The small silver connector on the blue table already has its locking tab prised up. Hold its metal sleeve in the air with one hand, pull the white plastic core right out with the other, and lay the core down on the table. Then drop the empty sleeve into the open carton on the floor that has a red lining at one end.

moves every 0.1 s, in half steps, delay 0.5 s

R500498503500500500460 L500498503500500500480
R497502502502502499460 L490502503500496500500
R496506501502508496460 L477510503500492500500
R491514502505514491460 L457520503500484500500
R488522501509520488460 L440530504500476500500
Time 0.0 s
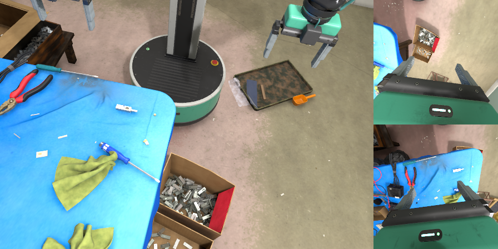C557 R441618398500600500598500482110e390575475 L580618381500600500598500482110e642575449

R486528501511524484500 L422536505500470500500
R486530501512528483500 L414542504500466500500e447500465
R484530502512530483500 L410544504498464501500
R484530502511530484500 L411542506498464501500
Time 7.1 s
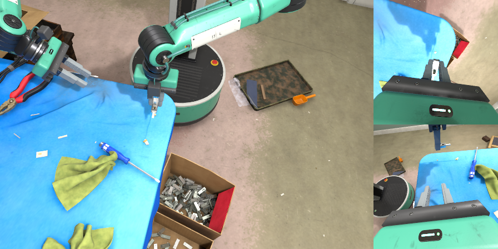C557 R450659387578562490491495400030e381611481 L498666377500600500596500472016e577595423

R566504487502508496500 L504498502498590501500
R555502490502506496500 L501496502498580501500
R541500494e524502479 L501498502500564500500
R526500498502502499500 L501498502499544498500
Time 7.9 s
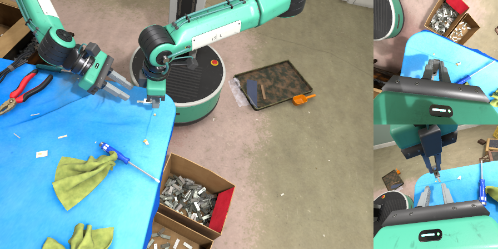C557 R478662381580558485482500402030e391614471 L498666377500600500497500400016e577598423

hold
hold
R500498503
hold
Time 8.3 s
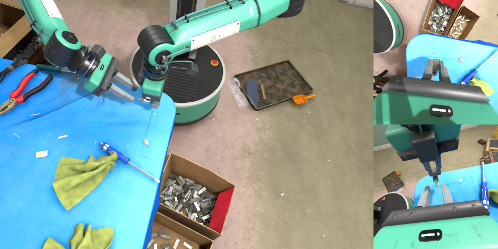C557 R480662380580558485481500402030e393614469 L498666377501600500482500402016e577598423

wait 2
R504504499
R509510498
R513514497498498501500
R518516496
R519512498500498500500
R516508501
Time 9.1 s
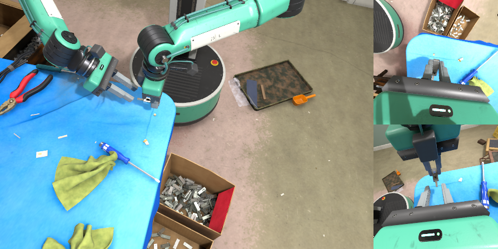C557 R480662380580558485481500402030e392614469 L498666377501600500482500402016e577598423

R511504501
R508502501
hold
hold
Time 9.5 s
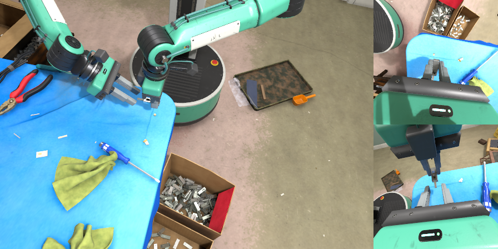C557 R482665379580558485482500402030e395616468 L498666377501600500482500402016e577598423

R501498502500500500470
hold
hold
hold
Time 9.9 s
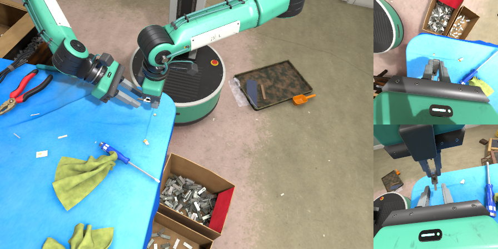C557 R485667379580558486483500402030e396617467 L498666377501600500482500402016e577598423

hold
hold
R497498502
R492498503
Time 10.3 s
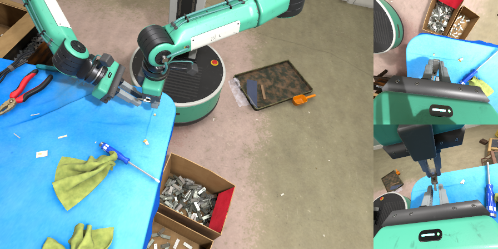C557 R485667379580558486483500402006e396617467 L498666377501600500482500402016e577598423

R485498504
R477498506 L506498501500500500500
R467498506
R452500507
R442498510e474498522
R449500512e479496519
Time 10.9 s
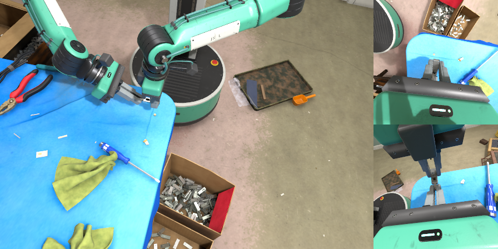C557 R485667379581558486483500401005e396617467 L497666377500600500482500402016e577598423

R456510509500500510500 L500498503
R471524505503500520500
R485534504504500528500
R495538504503500530500
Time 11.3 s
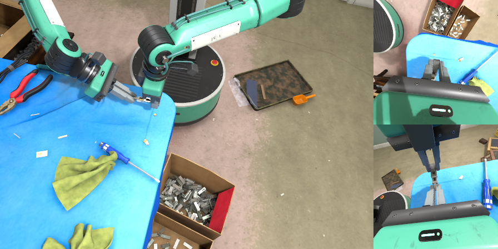C557 R477667380581558486483500402005e391617471 L498666377500600500482500402016e577598423

R500538503503500523500
R501538502501500512500
R501530502501502504500
R501520502
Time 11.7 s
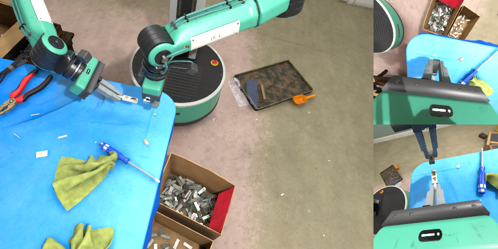C557 R469670382576563486483500402005e389615472 L498666377500600500482500402016e577598423

R502510503500500500500
R502504503
hold
R501500502
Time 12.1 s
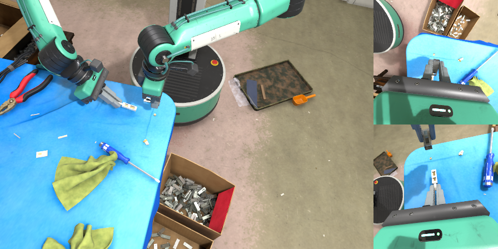C557 R468679382565575488483499401005e392613469 L498666377500600500482500402016e577598423

hold
hold
R501500502500500503523 L518498501498502501500
L537498499e531492501
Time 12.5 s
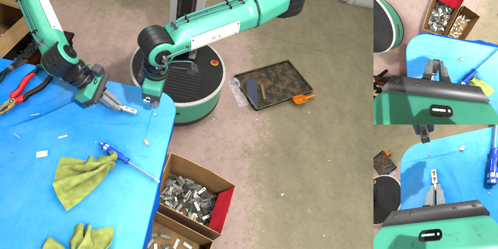C557 R468682382565575488482499402005e393614469 L498666377500600500482500402016e577598423

Re506500495 L562498495496502501500
R501494502500500500500 L581496493494502499500
R495484504 L595498492494504499500
R486474505 L602500491494504502500
R475454504 L605498492493504501500
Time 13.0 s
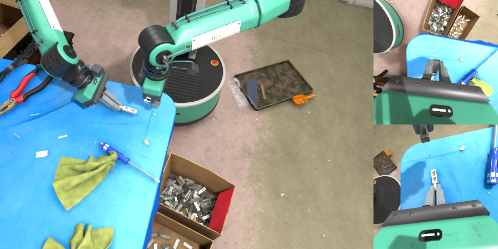C557 R467682382565575488482499402013e393614469 L499666377500600500481500402016e579598423

R466442509e481470512 L606500493494504499500e583498522
R459430509e478464517 L602510491494504499500e578504525
R455424510e478466520 L597524491493504501500e571512526
R452424510e478468520 L583550493493504501500e558522523
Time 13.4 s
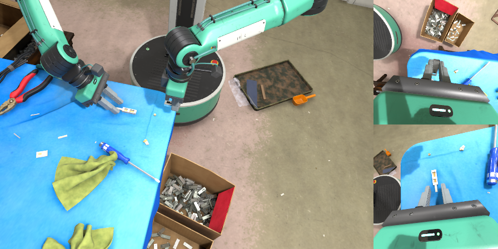C557 R467680382565575488482500402028e392613470 L518666375500600495479495402016e600595425

R452426510 L565572495492506499500
R457434510 L540590496489506499500
R466444509 L520598497488506501500
R477458506 L509602498488506501500e494548499
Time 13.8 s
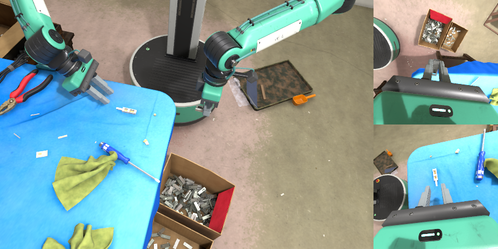C557 R460669383565575488482499402028e387607473 L538667373499600491476491403016e614595429

R482472504 L502602499490506500500e484548495
R492486503 L497600500491506502500e482552496
L498602501493504501500e476554496
R501496502 L500602500493504501500
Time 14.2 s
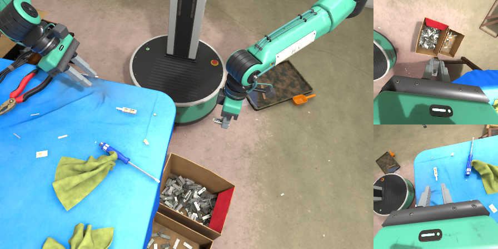C557 R450654385565575488482499402028e382600479 L553683371499599484472485405016e625602433

L500602500491504502500
L500600500490504500500
L498602501490504500500e463564501
L498602501491504502500e458564502
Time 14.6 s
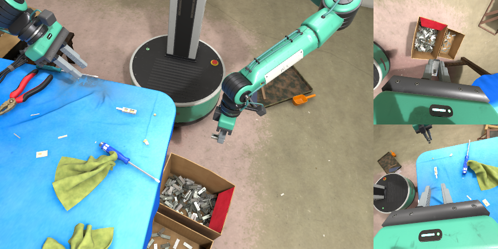C557 R446647386565575488482499402028e380598481 L554709371497597477468477408016e622616433

L500600500491506502500e459564506
L499600498491506502500
L497600500492504499500
L498600501492504499500
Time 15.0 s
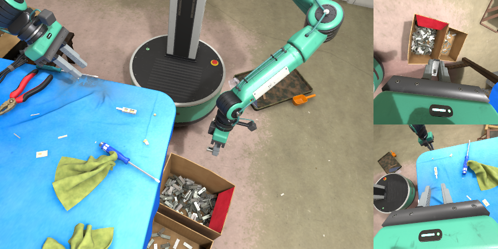C557 R446647386565575488482500402028e380598481 L554729370496596472465473410016e618626433

L500600500491504502500
L500594500491502502500
L498584501493502501500
L498566501
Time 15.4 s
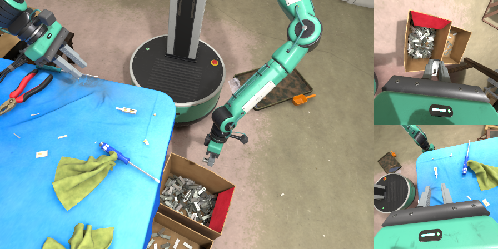C557 R446647386565575488482500402028e380598481 L554752370494594467462467414016e609640435

L500548500
L500530500
L501518502
L502506503
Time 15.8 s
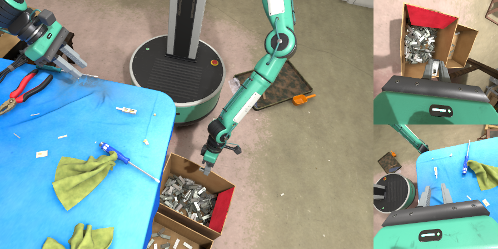C557 R446647386565575488482500402028e380598481 L554777370493592462459462417016e594660442

hold
hold
hold
hold
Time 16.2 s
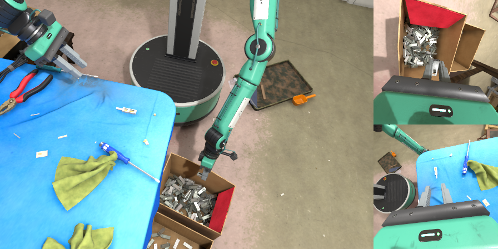C557 R446647386565575488482500402028e380598481 L553787369492592461459461418016e585667447

hold
L498494504
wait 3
L501498504
Re504502495 L501504504e493508498
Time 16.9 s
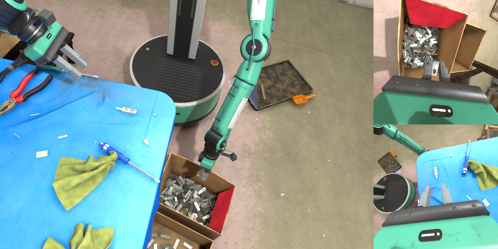C557 R445647386565575488482500402028e380598481 L553788369493592461459461418016e583668448

Re505508496 L501514504e495516496
R501496502e505516496 L501522502e497528500
Re505520496 L500528503e498534501
Re505522496 L501528504e498536501
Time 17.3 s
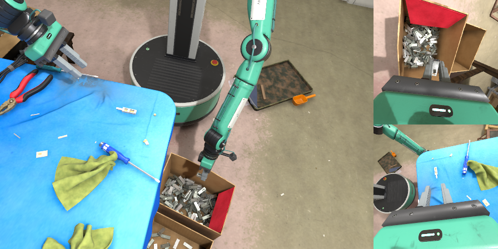C557 R445647386565575488482500402028e380598481 L553788369493592460459461418016e583668448

Re505522496 L501526502e498534501
R501498502e505518496 L501524502e496530501
Re506514495 L500518503e496524501
L500506503e497514502
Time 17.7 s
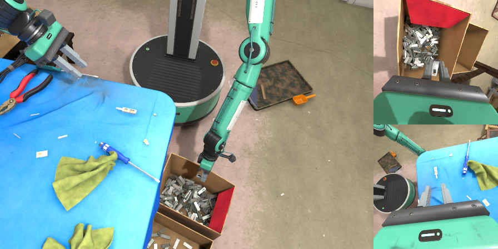C557 R446647386565575488482499402028e380599481 L553792370493592461459461417016e583671448

hold
L501496504
hold
hold
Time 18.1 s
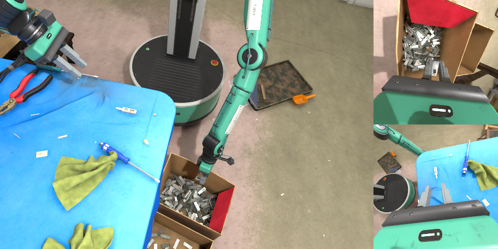C557 R445647386565575488482500402028e381604481 L553800370493592461459461418016e583679447

hold
L501496504500500500526
hold
hold
hold
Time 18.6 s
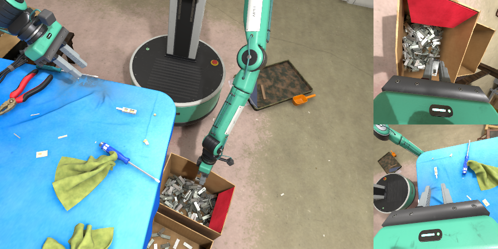C557 R445647386565575488482500402028e381604481 L553800369493592461459461418016e583680448

L500490503
L501478504
L502462506
L502446509
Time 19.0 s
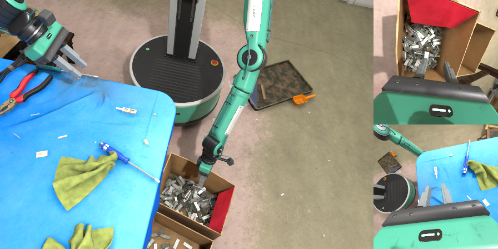C557 R445647386565575488482500402028e381604481 L553800370493592461459461417042e583680448

L502438509
L502440509e547452476
L501450507e532460483
L502466506
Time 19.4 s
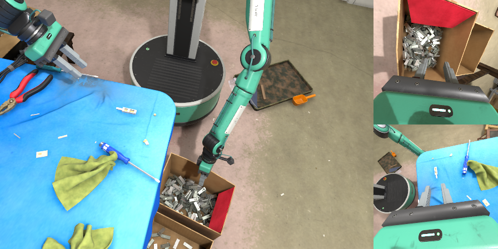C557 R445647386565575488482500402028e381604481 L553797370493592460459461418042e586678446

L501478504
hold
hold
hold
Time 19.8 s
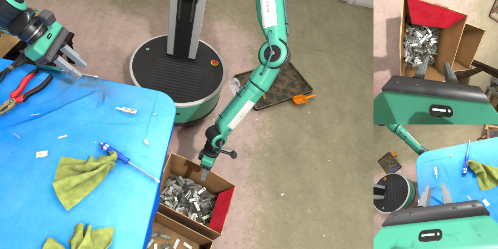C557 R446647386565575488482500402028e381604481 L554784371493592460459461418042e600665439

hold
hold
L500502500
hold
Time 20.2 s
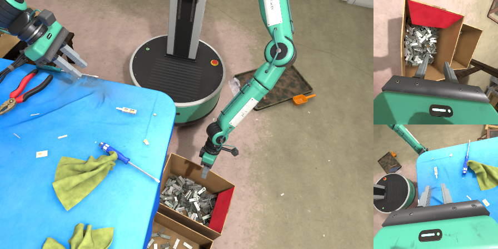C557 R446647386565575488482500402028e381604481 L554781372493592461459461417042e602663438

hold
hold
hold
hold
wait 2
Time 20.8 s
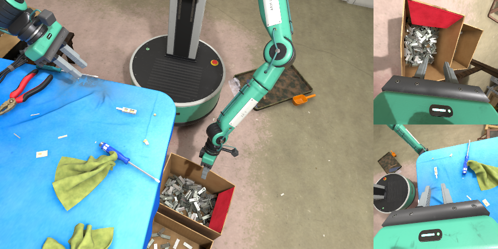C557 R446647386565575488482500402028e381604481 L554782371493592461459461417042e602663438

hold
hold
hold
hold
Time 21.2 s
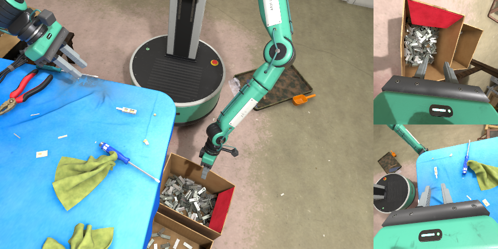C557 R446647386565575488482500402028e381604481 L554782372493592461459461417042e602663438

hold
hold
hold
hold
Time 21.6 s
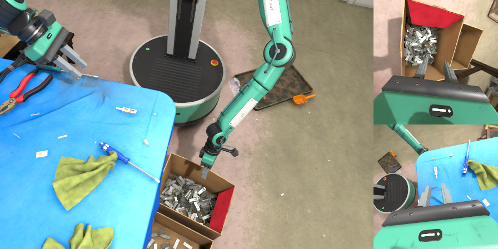C557 R446647386565575488482500402028e381604481 L554782371493592461459461417042e602663438

done
